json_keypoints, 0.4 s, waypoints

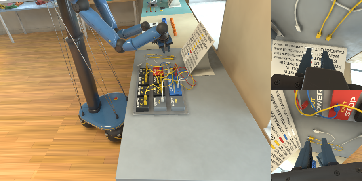R 629 -226 195, 13 47 -87, -95 -20 -25, 25. L 615 9 116, 62 -14 -77, 18 98 -4, 26. Base. Camera 567 -1505 807, -12 79 -60, 99 8 -9
{"right": {"points": [614.1, -282.6, 300.3, 650.5, -221.9, 200.9, 608.1, -230.9, 189.9]}, "left": {"points": [540.0, 26.0, 208.2, 618.8, 31.5, 115.0, 610.6, -13.5, 116.7]}, "base": [0.0, 0.0, 0.000]}

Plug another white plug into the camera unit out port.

{"right": {"points": [614.4, -282.8, 300.0, 650.7, -222.0, 200.6, 608.3, -231.0, 189.7]}, "left": {"points": [556.6, 32.5, 143.7, 634.7, 33.9, 49.9, 626.3, -9.9, 53.0]}, "base": [0.1, 0.0, 0.000]}
